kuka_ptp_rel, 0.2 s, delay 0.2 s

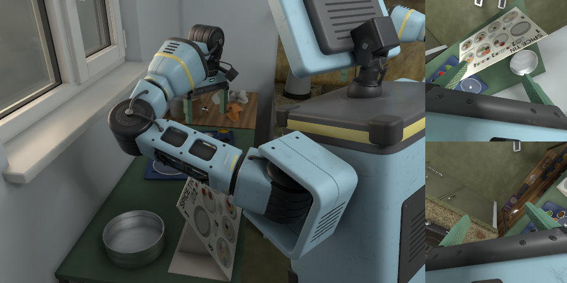R joints 13 117 11 98 118 -96 12, 354 -508 454, 0 0 -100, 0 100 0, 110. L joints 112 32 -67 103 -75 115 -104, 408 145 449, 0 1 -100, 0 100 1, 110. Torso joints 497. Base. Camera -289 666 832, 69 -54 -48, -61 -79 0

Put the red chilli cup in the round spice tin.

R: PTP_REL {A1 0.30, A2 -0.16, A3 -0.16, A4 0.09, A5 -0.10, A6 -0.11, A7 0.00}
L: PTP_REL {A1 0.06, A2 -0.04, A3 0.02, A4 0.13, A5 0.08, A6 0.01, A7 0.19}
SET_base({forward 10.8, left -18.0, turn_left -0.38})
